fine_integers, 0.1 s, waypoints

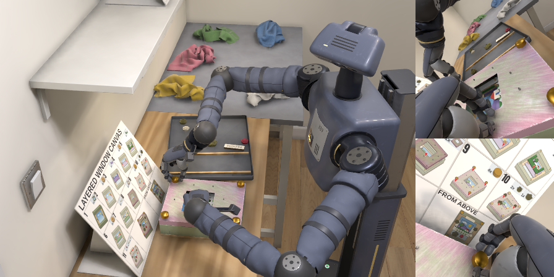R 545 -131 86, 1 0 -100, 92 -39 1, 22, tips 13 27 125, 24 63 126, 6 65 125, -10 43 56, -22 42 51. L 469 55 85, -1 -27 -96, 8 96 -27, 3, tips 15 -39 124, 23 -57 126, 6 -56 126, -10 -40 67, -22 -39 60. Base. Camera 554 1149 1165, -8 -81 -59, -99 11 -2
54516,-13091,8633,26142,17338,145,2157,1312,2746,12452,2403,6342,12562,636,6463,12476,-997,4269,5613,-2176,4165,5110,46940,5463,8546,-1285,-31081,4233,286,1525,-3853,12355,2331,-5655,12560,631,-5623,12556,-984,-4017,6653,-2157,-3939,5961,0,0,0

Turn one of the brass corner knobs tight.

54692,-13146,8495,23758,20541,-3,2872,1368,2402,12451,2402,6956,12563,635,6867,12480,-1003,4232,5705,-2140,4165,5107,46809,5683,7043,-1241,-30981,3994,2424,1433,-1694,12662,2288,-5613,12542,628,-5615,12557,-985,-4019,6688,-2120,-3964,5971,1,1,6
